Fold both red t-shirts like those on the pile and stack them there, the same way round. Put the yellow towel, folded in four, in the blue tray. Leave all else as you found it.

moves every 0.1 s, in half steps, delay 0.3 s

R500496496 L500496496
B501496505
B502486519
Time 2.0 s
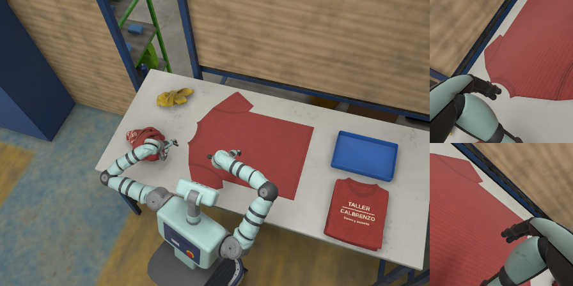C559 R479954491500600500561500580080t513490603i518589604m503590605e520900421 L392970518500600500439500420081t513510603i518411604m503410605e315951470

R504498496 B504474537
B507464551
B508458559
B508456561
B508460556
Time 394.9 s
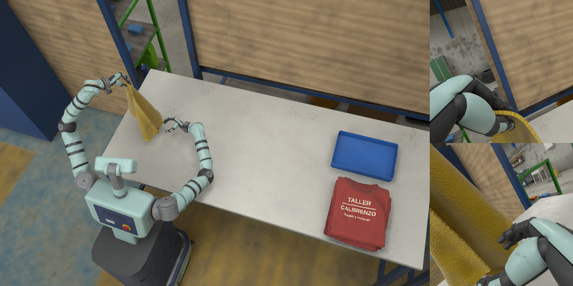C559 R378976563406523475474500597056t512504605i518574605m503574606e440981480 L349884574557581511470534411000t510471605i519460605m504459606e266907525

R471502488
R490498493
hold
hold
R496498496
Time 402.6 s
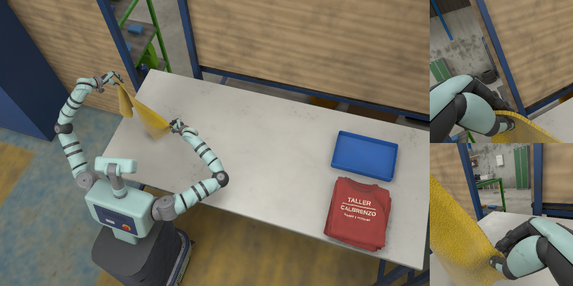C559 R392960554422561516517496598000t513535602i518546605m503547604e462953464 L338886577556582512468534412000t510471605i519460605m504459606e260909525

R543454488504512474500 L496510498502500502500
R541452486502512474500 L498512498502500504500
R541448486502510474500 L500516498
R543446486502508472500 L500518498502498502500
R543444488502508472500 L500522498502498504500
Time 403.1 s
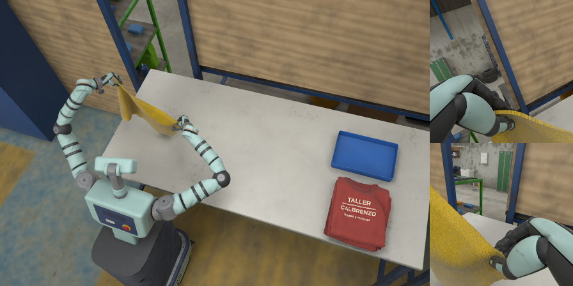C559 R405948551441576527529488595000t513535602i518546605m503547604e465941458 L337889578554583513468534412000t510471605i519460605m504459606e258911525

R539442488504508472500 L500526496502498504500
R535440488504508472500 L498528498502498502500
R531440488502508472500 L500528498502498502500e488508497
R529440488502508472500 L502534496502498504500
R525440489502508472500 L502538494502498504500
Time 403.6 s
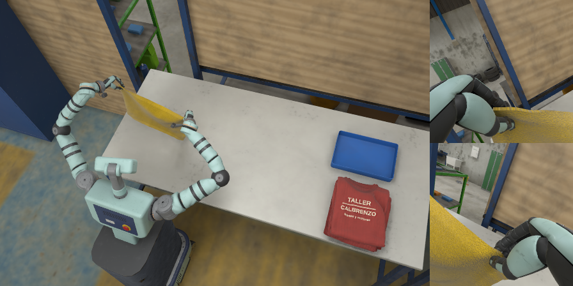C559 R418934548465588533532478592000t513536602i518546605m503547604e464930454 L337896579551585515468535412000t510471605i519460605m504459606e255913525

R523440491502508472500 L506542492502498504500
R519442491500508474500 L509544490504498504500
R515452491499508478500 L508536492
R508466494501506484500m501498499 L504524494
R502482496 L502512494
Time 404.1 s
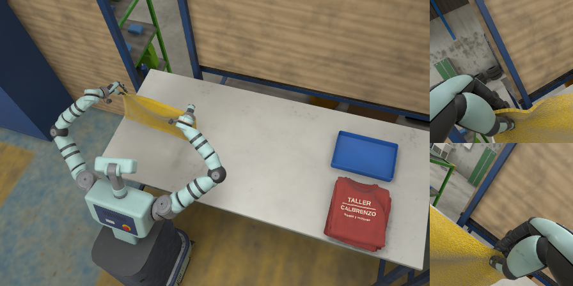C559 R427917546494593535532468589000t513536602i518546605m503547604e460919455 L338909578547586518469536412000t510471605i519460605m504459606e250917524

hold
hold
hold
hold
hold
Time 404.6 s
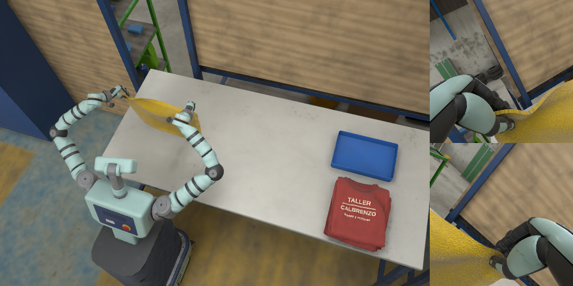C559 R428913545502594535532466588000t513536602i518546605m504547604e458916456 L339913577547586519469536412000t510471605i519460605m504459606e249918524

L500496498
hold
L500496498
hold
hold
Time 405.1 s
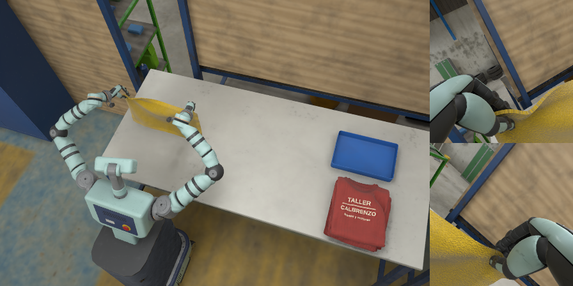C559 R428913545502593535532466588000t513536602i518546605m504547604e458916456 L339913577547586518469536412000t510471605i519460605m504459606e249918524

hold
hold
hold
hold
hold
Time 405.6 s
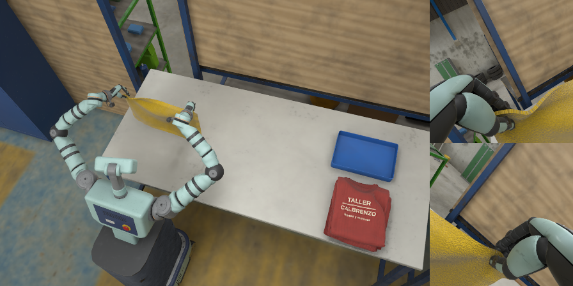C559 R428913545502593535532466588000t513536602i518546605m504547604e459916456 L339913577547586518469536412000t510471605i519460605m504459606e250918524

hold
hold
hold
hold
hold
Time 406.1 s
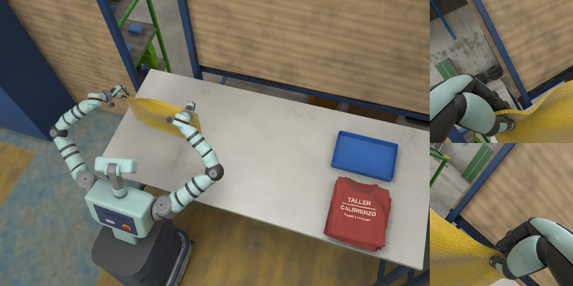C559 R428913545502593535532466588000t513536602i518546605m504547604e459916456 L339913577547586518469536412000t510471605i519460605m504459606e250918524

hold
hold
hold
hold
hold
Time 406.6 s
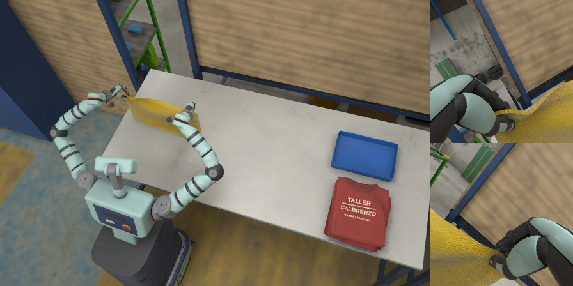C559 R428913545502593535532466588000t513536602i518546605m504547604e459916456 L339913577547586518469536412000t510471605i519460605m504459606e250918524

hold
hold
hold
hold
hold
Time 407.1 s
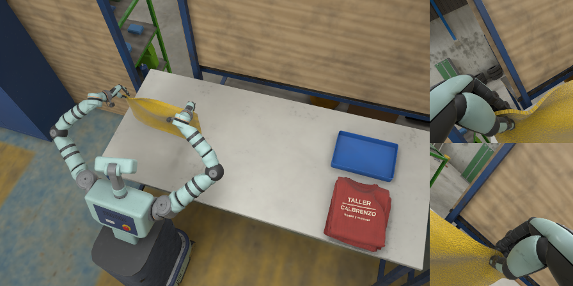C559 R428913545502593535532466588000t513536602i518546605m504547604e459916456 L339913577547586518469536412000t510471605i519460605m504459606e250918524

hold
hold
hold
hold
hold
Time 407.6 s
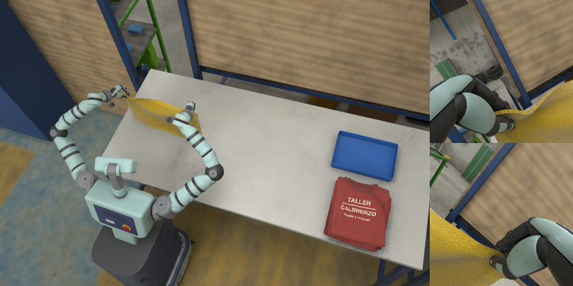C559 R428913545502593535532466588000t513536602i518546605m504547604e459916456 L339913577547586518469536412000t510471605i519460605m504459606e250918524

hold
R498498494 L498496496
R495498482498500500500 L493502484500500502500
R492500465 L486508467498500504500
R487506451496500500500 L479518455496500506500
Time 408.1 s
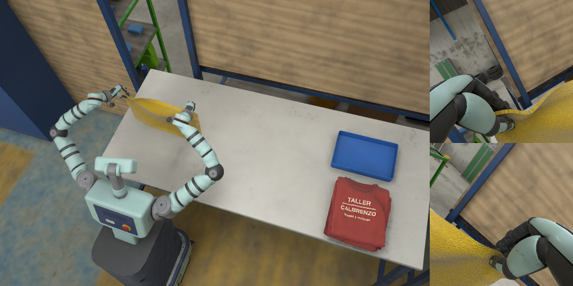C559 R428913545502593535532466588000t513536602i518546605m504547604e459916456 L339913577547586518469536412000t510471605i519460605m504459606e250918524

R485514445492500502500 L477528449494500506500
R487522449492500504500 L479538453492500506500
R491530455492500502500 L482546459492500508500
R492538465492500502500 L486552467492500508500
R492546473492500504500 L490556473492500506500
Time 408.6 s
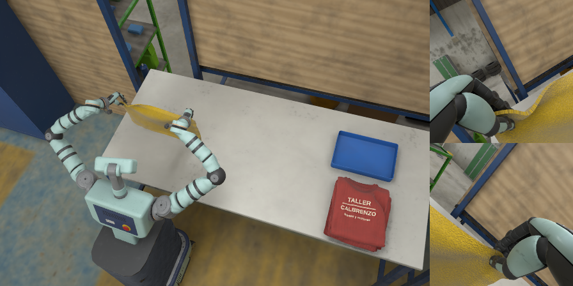C559 R425917533501595531532470590000t513536602i518546605m504547604e462916448 L334920566543589515468531411000t510471605i519460605m504459606e242919518

R493562480490500503500 L491566479490500505500
R497574488490500503500 L495572490490500503500
R507568518492500504500e505520510 L507566520492500504500
R519558553492500504500 L519558551492500504500
R528552576492500502500 L528552572492500504500
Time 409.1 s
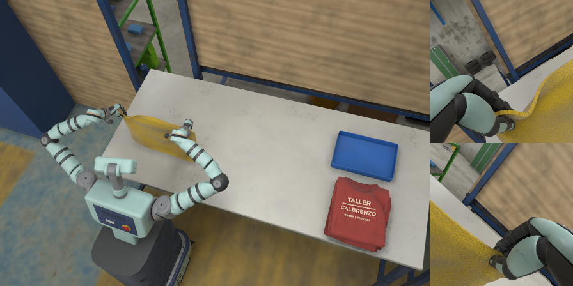C559 R423933527499597524533478592000t513536602i518546605m504547604e465920443 L331938560539592508467522408000t510471605i519460605m504459606e236923515

R531552586492500502500 L529550582494500504500
R531548584494500504500 L529548580494500502500
R529546580494500504500 L528546576494500502500e551524545
R527546578494500502500 L526544574494498502500e556520539
R527548580496500500500 L526546574496498502500e560528540
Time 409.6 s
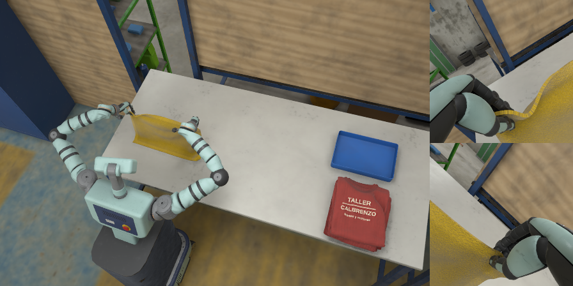C559 R430949547496599515534487593000t513536602i518546605m504547604e463927456 L338954579536593500466513407000t510471605i519460605m504459606e247929526

R529548580498500500500 L528548576496500502500
R529552580498500502500 L527548578498500502500
R529556578 L528552574
R528554574 L526550568500498500500
R519542555 L519538551
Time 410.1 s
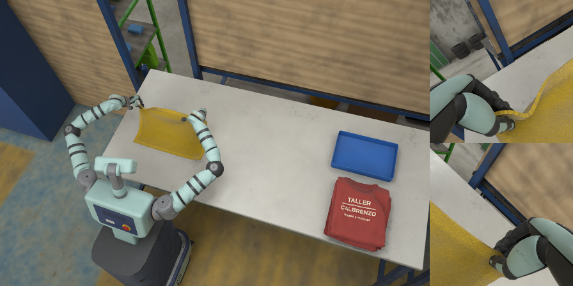C559 R438963569493599509533494594000t514536602i518546605m504547604e455937473 L345968600534594494465507406000t510471605i519460605m504459606e262937536

R512528535 L512526533
R507512514 L505510514
R502500502
hold
L500496498502500500500
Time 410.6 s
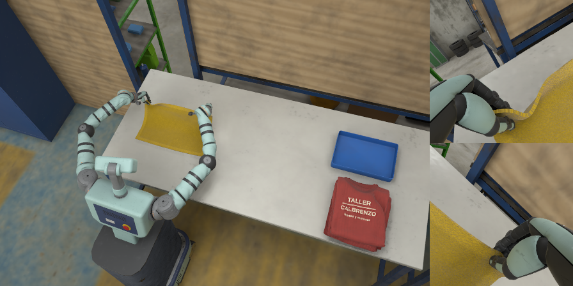C559 R443974583493599509534493594000t514536602i518546605m504546604e446943483 L350979613534594494466506406000t510471605i519460605m504459606e275944540

hold
hold
hold
hold
R495490484504500498500 L495490488504500498500
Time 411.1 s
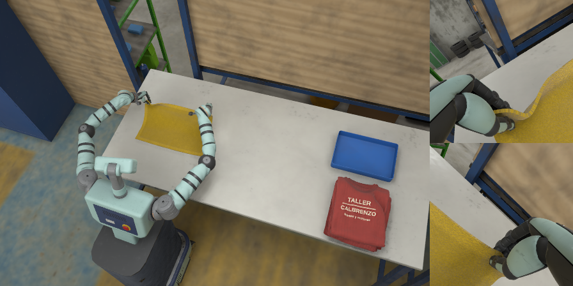C559 R443975583494599510534493594000t514536602i518546605m504546604e446944483 L350979613534594495466507406000t510471605i519460605m504459606e275944540

R490484471508500496500 L491488475510500497500
R484482457514500495500 L486488463514500495500
R479484445518500493500 L483488455516500493500
R478492439518500493500e545496447 L483494451518500493500
R478500437518500495500 L481500449518500493500e449498481
R478508437516500495500 L481508447516500493500
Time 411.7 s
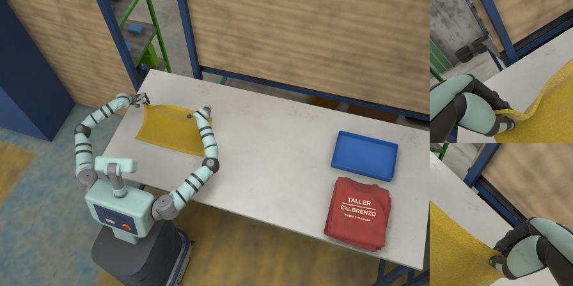C559 R441972578496599516533486593000t514536602i518546605m504547604e453943476 L348977609536593501466514407000t510471605i519460605m504459606e267943538

R478512435516500495500 L481510445516502493500
R476518432518500495500 L479516443518502493500
R476522430518500493500 L479520441518500493500
R474532428518500493500 L478528439518500493500
R474544426518500493500 L478536439518500493500
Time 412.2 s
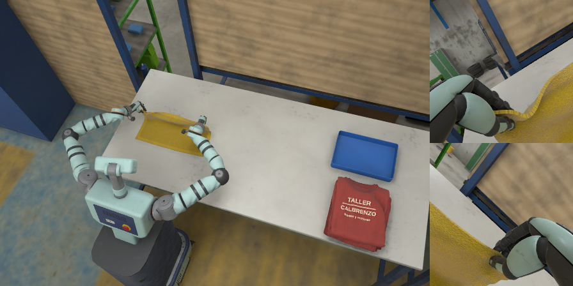C559 R435973562503594534532467589000t514536602i518546605m504547604e464944461 L343979596542589517468533411000t510471605i519460605m504459606e251944532

R476558428516500493500 L478548439518500495500
R476566432516500495500 L479556441518502495500
R481560445514500495500 L485550453514502495500
R486546463510500497500e501534486 L490538469510500495500
R493526482 L495522484
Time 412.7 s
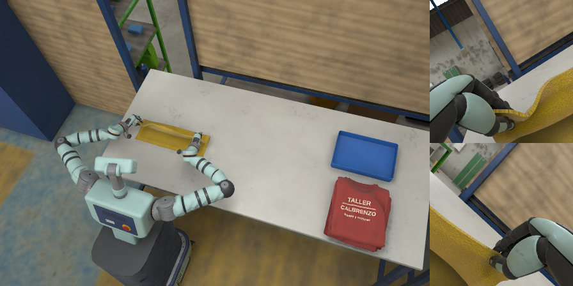C559 R429984543509586550529450581000t514536602i518546605m504547604e470952447 L337988579547582533470550419000t510471605i519460605m504459606e239954524

hold
L498498498
hold
hold
hold
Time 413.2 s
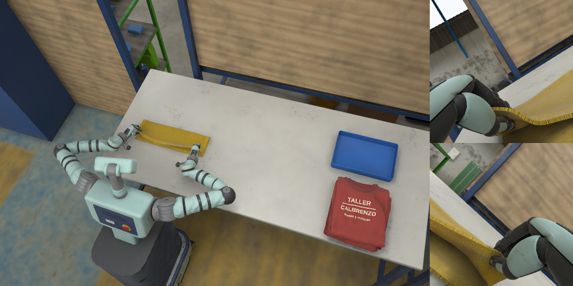C559 R425995535511582557528443577000t514536602i518546605m504547604e470960443 L335997572550577539472557423000t510471605i519460605m504459606e235963520

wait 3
R498508492504500498500 L498506494504500500500
R497520488506500498500 L495514490506500498500
R497526488506500498500 L495516488506500496500e496516494
R497524488506500498500 L495516488506500498500
R498514492504500498500 L496508492
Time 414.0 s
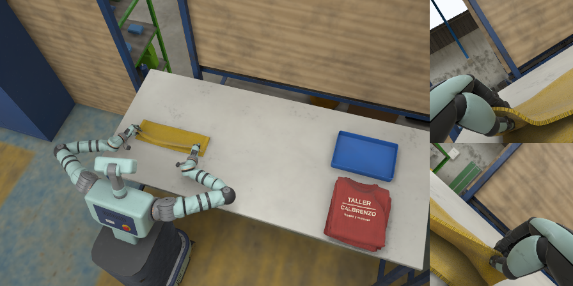C559 R425996534511581558528441576000t514536602i518546605m504547604e470962442 L335998572550576540472559424000t510471605i519460605m504459606e235964519

hold
hold
hold
hold
Rt500506498i500495498m499500500 Lt504484495i498508497m500504497
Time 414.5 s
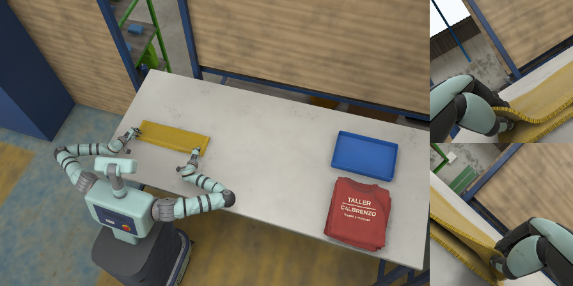C559 R425999532512579561527439574000t514536602i518546605m504547604e470965441 L334999570551575543472561426000t510471605i519460605m504459606e234966518

Rt500497501i500502500m499504501 Lt503495498i499497500m499495499
Rt499489502i500507500m500508501 Lt503504499i500486501m499487500
Rt499487502i500508500m500508501 Lt503507499i499485500m500486499
Ri500507501 Lt503509500i499485499m500489499
Lt500505500i499493499m500496499
Rt500498500i500501500 Li499498500
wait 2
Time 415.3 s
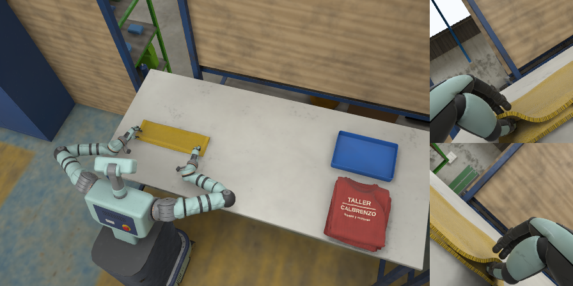C559 R425999532512579561527439574018t512524604i518555605m503555605e470965441 L334999570551575543472561426019t513476604i518445605m503444605e234966518

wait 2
R492494469t500499500i500502500m500502500 L484494463t500501500i500499500m500498500
R485490443498500500500t500497500i500504500m500503500 L470490432498500500500t500503500i500497500m500496500
R485482445494500502500t500496500i500505500m500505500 L470484436494500502500t500504500i500496500m500496500
R482480465490498503500t500496500e501514482 L477480455490500503500
R485478479488498505500m500502500e484590463 L482478467488500505500t500503500i500497500m500498500
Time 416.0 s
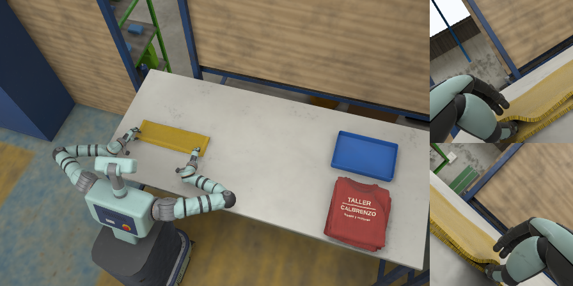C559 R424999528512579560527439574020t512523604i518556605m503556605e470965440 L332999565551575542472561426021t512477604i517444605m503444605e233965516

R495466488486500505500t500496500i500503500m500504500e450662459 L487466481486500505500t500504500i500496500m500496500
R504454494482502505500m500502500e430660490 L488452491482500507500t500503500i500498500m500497500
R502444498482502507500t500494500i500506500m500506500e450584539 L484440499480500507500t500506500i500495500m500494500
R492438506482502507500t500498500i500502500m500502500e482506571 L482434505482500507500t500503500i500498500m500498500
R487444509486500503500t501495500i500505500m500505500 L484442507486500505500t500505500i500495500m500495500
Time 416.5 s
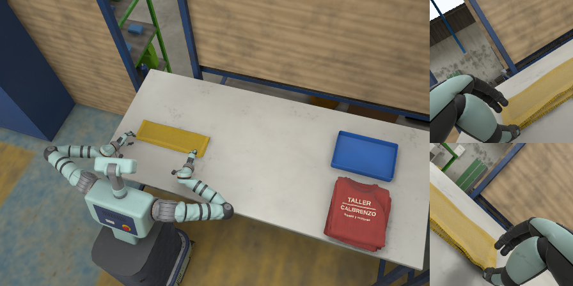C559 R421994521508586551529449581031t512518604i518561605m503562605e467983431 L326994555548581534470551419031t512482604i518438605m503439605e227954512

R490454507490500501500 L486456507490500503500
R494474502 L492474504494500502500
hold
R500496498500500502500t500499500
hold
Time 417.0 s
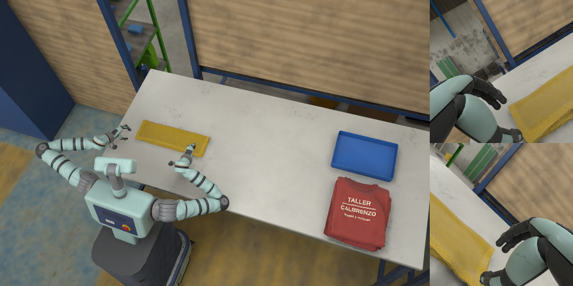C559 R419981522505592538531462587042t513512604i518567605m503567605e461988445 L322981557544587522468538413042t512488604i518433605m503433605e225936507

hold
R502494500 L500498504502506504500
R504490500498500498500 L499498512502514506500i500499500
R506488500496500498500 L499496516503520510500
R506486502494502500500t500499500m500501500 L499496520505522512500t501501500
